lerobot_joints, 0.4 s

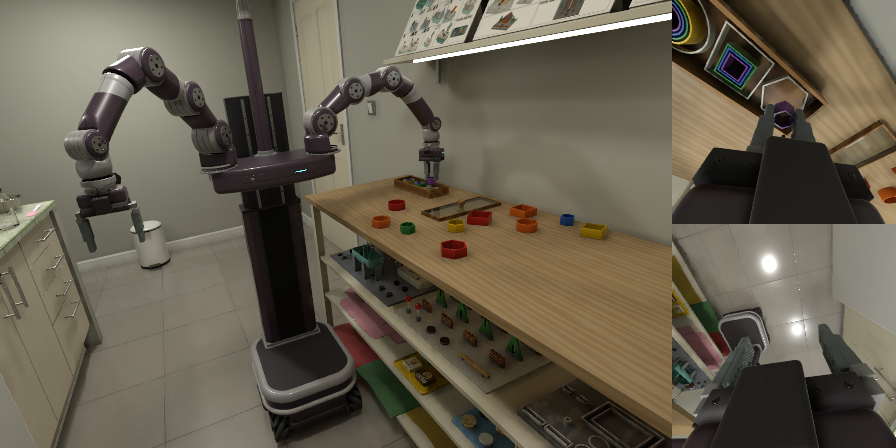R joints 38 39 8 86 0 47 -38, 425 -469 190, 0 0 -100, 0 -100 0, 94. L joints 92 54 14 73 0 39 30, 41 675 76, 0 0 -100, 84 54 0, 28. Torso joints 794. Base. Camera 1401 -271 478, -89 32 -33, 37 92 -10
{"right_j1.pos": 37.7, "right_j2.pos": 39.0, "right_j3.pos": 8.1, "right_j4.pos": 86.1, "right_j5.pos": 0.0, "right_j6.pos": 46.8, "right_j7.pos": -37.7, "right_grip.pos": 100, "left_j1.pos": 92.3, "left_j2.pos": 53.7, "left_j3.pos": 14.3, "left_j4.pos": 72.8, "left_j5.pos": 0.2, "left_j6.pos": 39.3, "left_j7.pos": 30.3, "left_grip.pos": 30, "t1.pos": 794.3, "forward.pos": 0.0, "left.pos": 0.0, "turn_left.pos": 0.0}

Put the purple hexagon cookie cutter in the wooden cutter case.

{"right_j1.pos": 37.7, "right_j2.pos": 39.0, "right_j3.pos": 8.1, "right_j4.pos": 86.1, "right_j5.pos": 0.0, "right_j6.pos": 46.8, "right_j7.pos": -37.7, "right_grip.pos": 100, "left_j1.pos": 92.3, "left_j2.pos": 54.4, "left_j3.pos": 14.4, "left_j4.pos": 72.4, "left_j5.pos": 0.1, "left_j6.pos": 39.0, "left_j7.pos": 30.3, "left_grip.pos": 23, "t1.pos": 794.2, "forward.pos": 0.0, "left.pos": 0.1, "turn_left.pos": 0.0}
